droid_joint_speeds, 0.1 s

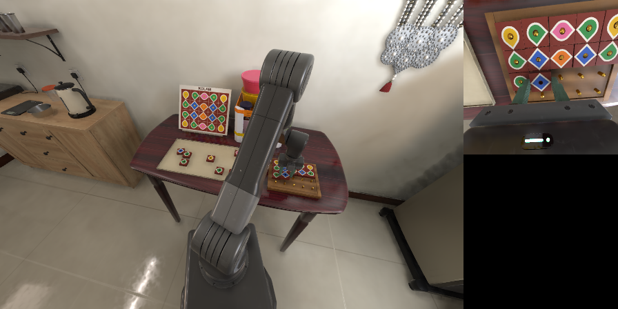R joints 37 50 91 0 39 -18, 408 -348 51, 0 0 -100, -33 -95 0, 43. Torso joints 470. Base. Camera -88 -11 733, 70 -8 -71, -11 -99 0

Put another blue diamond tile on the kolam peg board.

[0.00, 0.06, 0.00, 0.00, -0.06, 0.00, 0.70, 0.000, 0.000, 0.000, 0.00]
